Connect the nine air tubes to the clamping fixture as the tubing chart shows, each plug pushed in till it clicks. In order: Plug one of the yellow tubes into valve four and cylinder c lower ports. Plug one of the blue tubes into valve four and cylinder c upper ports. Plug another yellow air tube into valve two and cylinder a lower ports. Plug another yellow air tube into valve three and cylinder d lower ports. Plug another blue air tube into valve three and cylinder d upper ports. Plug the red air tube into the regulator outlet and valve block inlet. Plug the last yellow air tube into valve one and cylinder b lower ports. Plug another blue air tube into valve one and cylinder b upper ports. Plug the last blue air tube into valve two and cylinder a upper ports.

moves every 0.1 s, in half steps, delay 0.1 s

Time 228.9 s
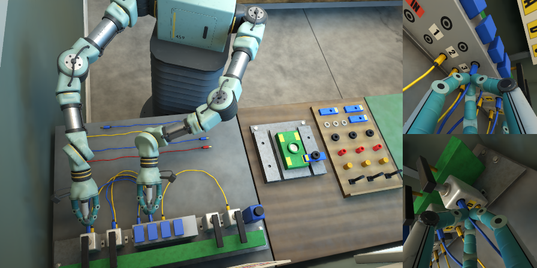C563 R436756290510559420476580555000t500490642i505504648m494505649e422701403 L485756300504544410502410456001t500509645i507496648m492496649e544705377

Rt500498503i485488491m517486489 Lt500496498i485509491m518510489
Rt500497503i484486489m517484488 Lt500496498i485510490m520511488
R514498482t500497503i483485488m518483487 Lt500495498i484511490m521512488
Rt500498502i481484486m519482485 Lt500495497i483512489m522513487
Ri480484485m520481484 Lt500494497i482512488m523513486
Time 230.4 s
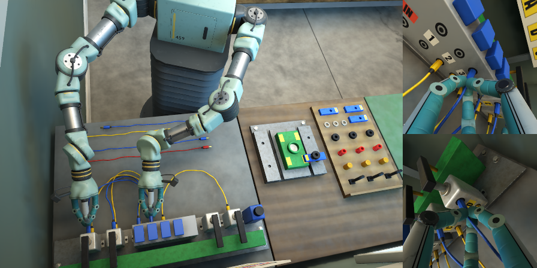C563 R436756291511558419476581554000t500489643i506500648m499505648e420700404 L487755297503545411502411455001t500501639i505489649m492491650e545705376

Rm508491494
Rt500499501
R504500500 L522498472
R504500502i487497494 L512502492
R505500504 L506506507e485502505
R504500506 L499508519e482502506
L498508521e485504505
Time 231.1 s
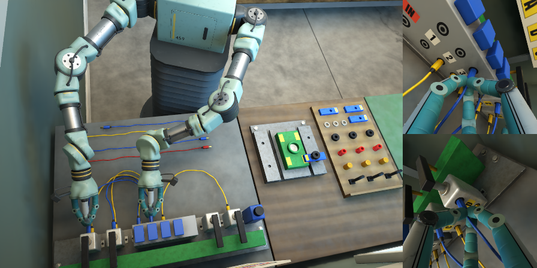C563 R436756291511558419476581554000t500488643i506499648m499504648e420699404 L487755297504544410503410456000t500503641i505492649m492493650e545705377

L497504518
L498502514
hold
hold
R506498511
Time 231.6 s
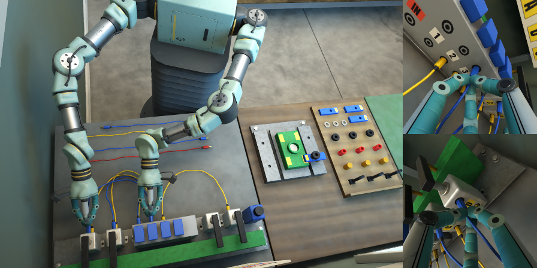C563 R436756291511558419476581554000t500488643i506499648m498505648e418698405 L487756299506542410503409458000t500507644i505496649m492497650e544705377

R504498517 Li478514483
R504498517
R505498515
hold
hold
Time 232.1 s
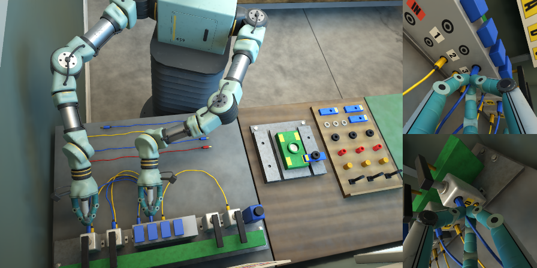C563 R435757292511558419476581554001t500485645i506496648m498503648e417698406 L486756299506542410503409458000t500507644i505496649m492497650e544704377

hold
Lt500505499i504498500m496498500
hold
Lt500506499m496497500
Lt500506499i504497500m496497501
Rt500503499 Lt500508501i504498500m496497500
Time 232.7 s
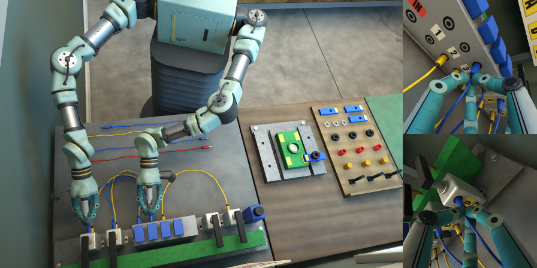C563 R435757292511558419476581554001t500485645i506496647m497503648e417698406 L486757300506543410503410457008t500513643i509495648m488495650e544704377

Lt500511503i504498500m496496500
Lt500513504i504498500
Lt500513503i504498500m496497500
Lt500512501i504498499m497498499
Lt500511501i502499499
